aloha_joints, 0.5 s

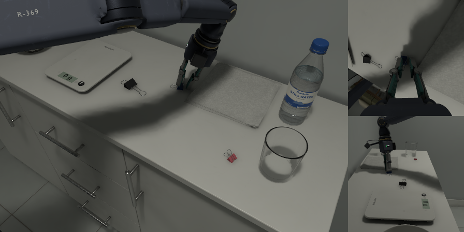R joints 0 85 53 49 -42 77 -34, 586 212 822, -32 12 -94, 87 -34 -35, 17. Camera 435 -396 1329, 13 68 -72, 98 -20 -1
[0.005, 1.482, 0.918, 0.861, -0.725, 1.342, -0.586, 0.18]

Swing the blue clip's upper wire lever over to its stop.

[0.045, 1.292, 0.876, 1.200, -0.850, 1.128, -0.357, 0.18]
